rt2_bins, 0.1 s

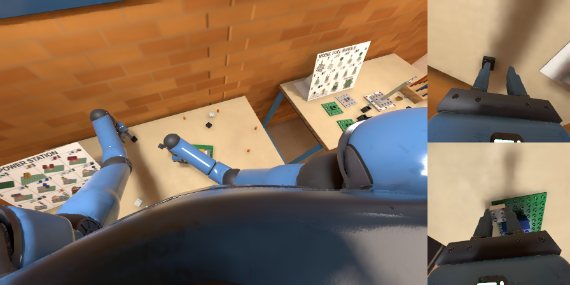R 404 106 785, 0 -1 -100, 96 -27 0, 30. L 598 422 807, 0 0 -100, -52 85 0, 37. Base. Camera 91 -14 1582, 42 -9 -90, -22 -98 0

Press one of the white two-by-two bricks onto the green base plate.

0 128 128 126 128 128 128 254 128 128 128 128 128 128 154 128 128 128
